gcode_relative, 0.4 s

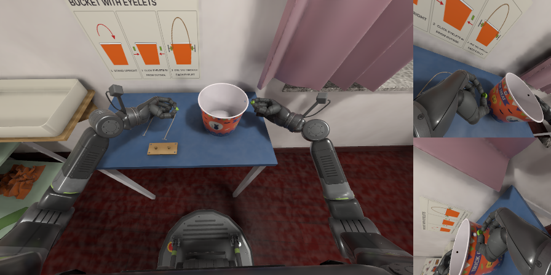R 545 -180 113, 16 99 6, 94 -13 -32, 3, tips 17 34 106, 18 57 108, 6 45 63, -10 43 56, -22 42 51. L 526 92 105, 3 -94 -35, -99 -9 15, 3, tips 18 -33 107, 19 -57 108, 6 -45 63, -10 -43 56, -22 -41 51. Base. Head -2 47. Camera 158 -2 490, 54 -2 -84, -3 -100 0

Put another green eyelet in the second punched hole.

T1 G91 G1 X0.0 Y-0.3 Z0.0 A0.0 B0.0 C0.0 S0.0
T2 G91 G1 X17.3 Y-24.7 Z5.8 A-13.0 B6.1 C4.9 S0.3
